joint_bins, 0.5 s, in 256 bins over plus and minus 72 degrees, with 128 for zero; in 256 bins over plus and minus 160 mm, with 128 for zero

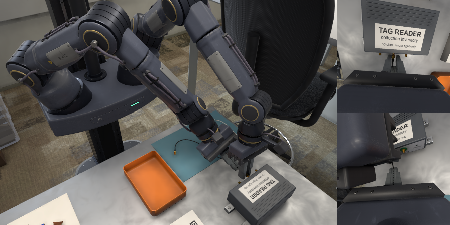R joints -38 73 -3 81 69 -18 146, 575 182 40, 62 31 -73, 0 -92 -39, 1. L joints -21 63 -40 76 30 41 160, 613 182 45, 17 -9 -98, 0 -100 9, 12. Torso joints 533. Base. Camera 835 -236 662, -62 42 -66, 58 82 -2

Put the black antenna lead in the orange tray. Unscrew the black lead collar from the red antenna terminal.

128 128 128 128 128 128 128 0 129 127 129 128 129 128 127 1 128 128 128 128
